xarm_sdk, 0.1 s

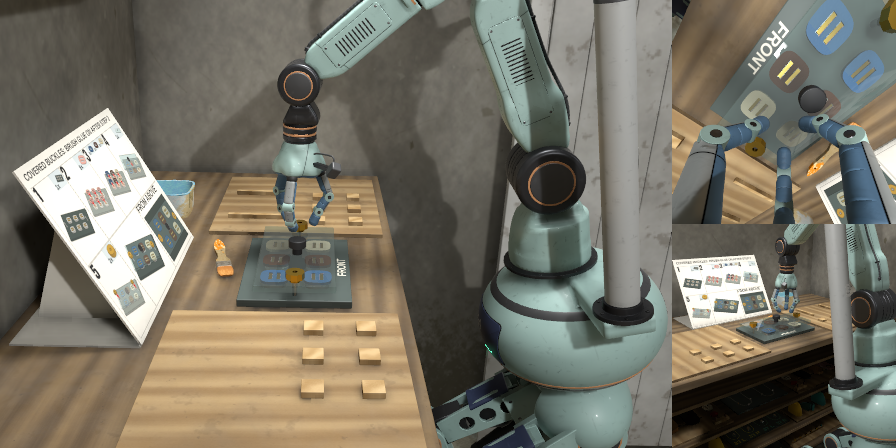R 397 -30 89, 1 -1 -100, 97 23 0, 40, tips 0 -28 147, 24 14 147, -24 14 147. Base. Camera 361 1170 539, -3 -93 -36, -100 2 3
arm.set_servo_cartesian([396.9, -29.5, 89.2, 179.7, 0.4, 103.1])
arm.set_gripper_position(237)
arm.move_thumb(0.0, -27.5, 147.1)
arm.move_index(23.8, 13.8, 146.7)
arm.move_middle(-24.5, 14.2, 146.6)
base.move(0.0, 0.0, 0.0)

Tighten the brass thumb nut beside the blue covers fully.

arm.set_servo_cartesian([396.1, -6.6, 88.2, 179.7, 0.4, 120.6])
arm.set_gripper_position(235)
arm.move_index(23.7, 13.7, 146.7)
arm.move_middle(-24.6, 14.0, 146.5)
